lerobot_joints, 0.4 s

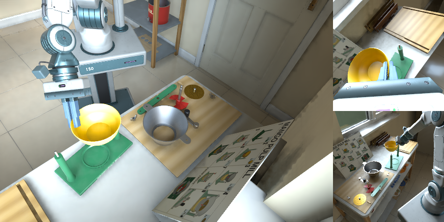R joints 21 18 2 116 51 9 141, 616 -158 219, 66 -8 -75, -37 -90 -23, 4. Torso joints 480. Base. Camera 1032 -101 724, -57 32 -76, 39 92 9
{"j1.pos": 21.0, "j2.pos": 17.9, "j3.pos": 2.5, "j4.pos": 115.6, "j5.pos": 50.7, "j6.pos": 9.1, "j7.pos": 140.8, "grip.pos": 4, "t1.pos": 479.7, "forward.pos": 0.0, "left.pos": 0.0, "turn_left.pos": 0.0}

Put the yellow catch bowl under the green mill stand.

{"j1.pos": 39.2, "j2.pos": 27.0, "j3.pos": 27.0, "j4.pos": 125.2, "j5.pos": 50.4, "j6.pos": -19.3, "j7.pos": 149.8, "grip.pos": 0, "t1.pos": 480.5, "forward.pos": -0.1, "left.pos": 0.0, "turn_left.pos": 0.0}
